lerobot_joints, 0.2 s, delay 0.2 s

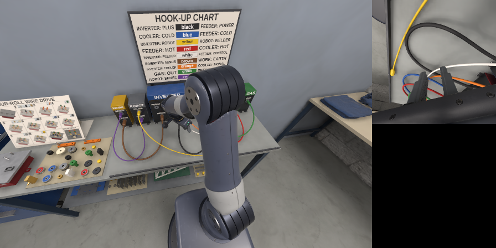R joints -20 33 91 -24 62 83, 483 70 152, 7 -36 -93, 78 60 -17, 27. Torso joints 574. Base. Head -8 48. Camera 19 143 718, 66 -9 -74, -14 -99 0
{"j1.pos": -20.1, "j2.pos": 32.6, "j3.pos": 91.2, "j4.pos": -24.0, "j5.pos": 61.8, "j6.pos": 83.5, "grip.pos": 24, "t1.pos": 574.3, "forward.pos": 0.0, "left.pos": 0.0, "turn_left.pos": 0.0, "pan.pos": -8.0, "tilt.pos": 47.9}

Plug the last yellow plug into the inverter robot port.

{"j1.pos": -10.3, "j2.pos": 30.3, "j3.pos": 98.5, "j4.pos": -24.5, "j5.pos": 63.0, "j6.pos": 90.0, "grip.pos": 24, "t1.pos": 574.3, "forward.pos": 0.1, "left.pos": 0.0, "turn_left.pos": 0.0, "pan.pos": -8.0, "tilt.pos": 48.0}
